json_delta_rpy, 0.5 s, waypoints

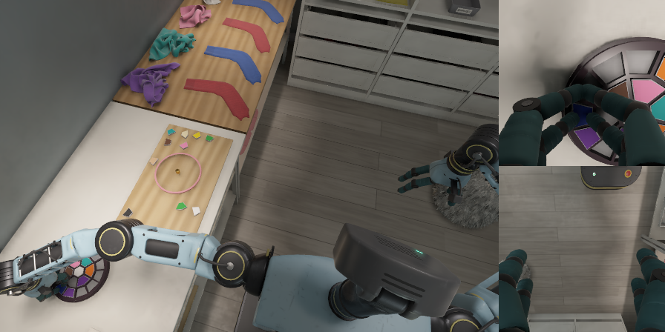R 412 -212 1091, 0 0 -100, 0 100 0, 112, tips 19 -66 131, 19 66 131, -19 66 131, -19 -66 131. L -94 786 813, 4 10 -99, 92 -40 0, 0, tips 19 6 128, 19 -4 127, -19 -10 130, -19 13 131. Base. Camera -54 178 1791, 49 12 -86, 28 -96 2

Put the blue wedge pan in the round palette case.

{"right": {"position": {"x": -0.1, "y": 0.2, "z": 0.1}, "rotation": {"roll": 0.0, "pitch": -0.1, "yaw": 0.0}}, "left": {"position": {"x": 1.3, "y": -0.2, "z": 14.4}, "grip": 0.27, "thumb": {"thumb_x": 0.0, "thumb_y": 17.4, "thumb_z": 3.1}, "index": {"index_x": 0.0, "index_y": -19.1, "index_z": 3.0}, "middle": {"middle_x": 0.0, "middle_y": -15.4, "middle_z": 0.8}, "ring": {"ring_x": 0.0, "ring_y": 12.9, "ring_z": 0.7}}}
